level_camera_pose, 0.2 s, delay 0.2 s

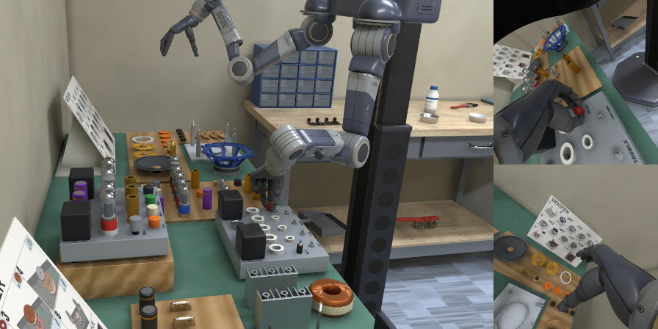R -232 221 1857, 0 100 0, -97 0 -25, 96, tips 15 -12 123, 21 106 124, 4 106 125, -13 107 122, -28 104 102. L 93 533 1233, 0 100 0, 32 0 -95, 16, tips 15 -30 125, 24 -62 125, 6 -60 125, -10 -43 56, -22 -41 51. Base. Camera 595, 2 33 95, 100 -6 0
R442555714500600500403500475096t500500500i500500500m500500500r500500500l500500500 L523633558500600500532500405016t500500500i500500500m500500500r500500500l500500500 B500500500

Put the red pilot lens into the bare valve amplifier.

L523634558500600500536500407026t500503500i500494500m500493500r500502506l501502505
